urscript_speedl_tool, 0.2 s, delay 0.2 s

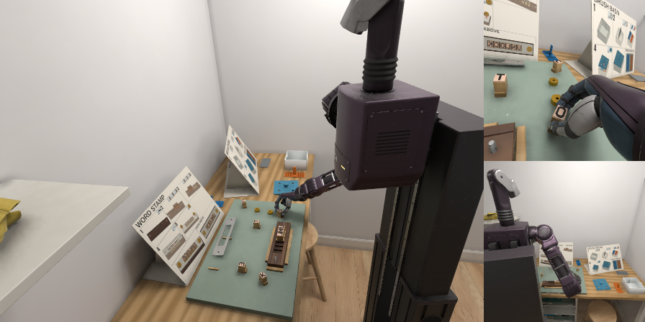R 91 783 1018, -45 88 -17, -60 -15 79, 21, tips 13 20 105, 20 55 106, 6 53 106, -8 34 55, -18 33 50. Base. Camera 835, -5 45 89, 99 11 0

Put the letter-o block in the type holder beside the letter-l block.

speedl(in_tool([0.053, 0.018, -0.107, 0.00, 0.00, 0.00]), a=5)
rq_move(240)
set_thumb([0.002, 0.040, -0.013])
set_index([-0.003, -0.015, -0.008])
set_middle([-0.001, -0.016, -0.008])
set_ring([0.000, 0.000, -0.005])
set_little([0.002, 0.003, -0.005])
set_base([0.000, 0.000, 0.00])
